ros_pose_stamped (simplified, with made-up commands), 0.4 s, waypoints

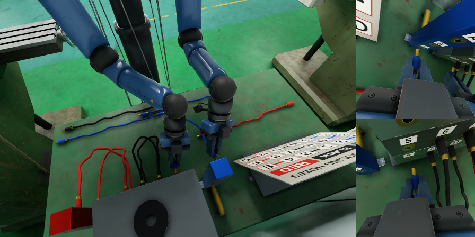R 576 19 92, 48 -20 -85, -11 -98 17, 16. L 583 161 121, 52 -21 -83, 13 -94 32, 15. Base. Camera 727 11 667, -49 11 -87, 28 96 -4
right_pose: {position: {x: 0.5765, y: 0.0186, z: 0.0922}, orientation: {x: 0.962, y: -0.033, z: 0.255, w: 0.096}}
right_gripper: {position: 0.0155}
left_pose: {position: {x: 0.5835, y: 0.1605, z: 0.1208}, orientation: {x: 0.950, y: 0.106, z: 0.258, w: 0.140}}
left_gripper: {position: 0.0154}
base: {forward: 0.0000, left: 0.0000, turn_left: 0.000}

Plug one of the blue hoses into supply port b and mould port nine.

right_pose: {position: {x: 0.5957, y: 0.0152, z: 0.0645}, orientation: {x: 0.963, y: 0.024, z: 0.255, w: 0.085}}
right_gripper: {position: 0.0004}
left_pose: {position: {x: 0.5940, y: 0.1316, z: 0.1234}, orientation: {x: 0.951, y: 0.054, z: 0.257, w: 0.165}}
left_gripper: {position: 0.0004}
